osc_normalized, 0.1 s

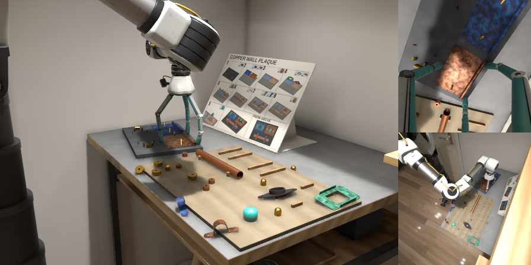R 545 -79 29, 0 0 -100, 88 -47 0, 121, tips 0 -69 200, 56 34 200, -56 34 200. Base. Camera -274 -927 406, 69 66 -29, 69 -73 -1

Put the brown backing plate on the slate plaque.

[0.000, 0.000, 0.000, 0.000, 0.000, 0.000, -0.57, 0.000, 0.006, -0.003, -0.008, 0.002, -0.001, 0.000, 0.000, 0.000, 0.000, 0.000, 0.000]
